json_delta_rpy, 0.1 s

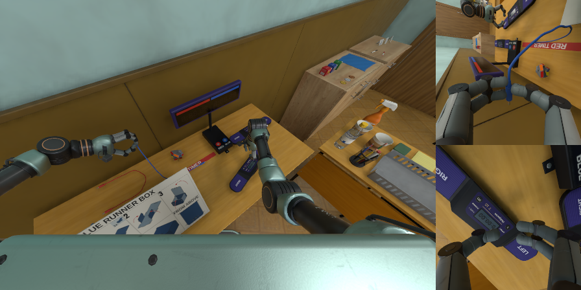R 569 -182 88, 0 -3 -100, 97 23 0, 24, tips 0 -21 129, 12 20 131, -12 20 131. L 487 343 306, 49 -71 -50, -33 38 -86, 4, tips 0 12 129, 12 -8 130, -12 -9 131. Base. Head 0 55. Camera 126 2 810, 57 0 -82, 0 -100 0

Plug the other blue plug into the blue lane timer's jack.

{"left": {"position": {"x": 0.1, "y": -0.5, "z": 0.5}, "grip": 0.00}}
